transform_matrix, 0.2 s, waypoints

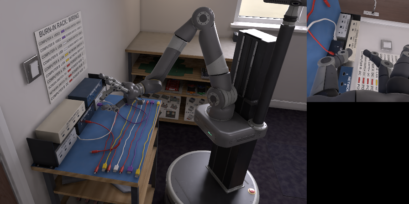R 630 -122 150, 97 23 -7, 5 9 99, 31, tips 0 -29 176, 30 125 157, 0 26 178, -30 125 157. Base. Camera 811 856 756, -34 -78 -52, -92 38 3
matrix: -0.234 0.051 0.971 0.630 0.969 0.088 0.229 -0.122 -0.074 0.995 -0.070 0.150; gripper: 0.031; thumb: 0.000 -0.029 0.176; index: 0.030 0.125 0.157; middle: 0.000 0.026 0.178; ring: -0.030 0.125 0.157
base: 0.000 0.000 0.000

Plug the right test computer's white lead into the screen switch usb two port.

matrix: -0.235 0.051 0.971 0.630 0.969 0.087 0.230 -0.123 -0.073 0.995 -0.070 0.151; middle: 0.000 0.027 0.178; ring: -0.030 0.125 0.156
